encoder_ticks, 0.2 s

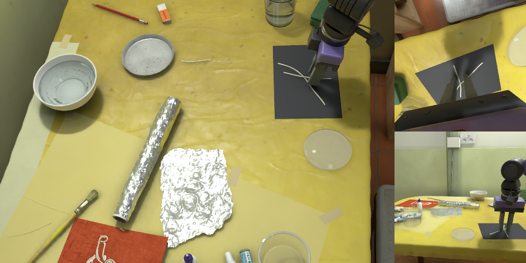R joints -33 81 -108 111 -116 71 -118, 351 497 761, 1 20 -98, -100 3 0, 20. Torso joints 359. Camera -418 543 1789, 49 17 -85, 15 -98 -10
1670,2967,819,3306,733,2857,701,20,359

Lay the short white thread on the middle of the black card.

1669,2972,823,3309,738,2860,701,20,359
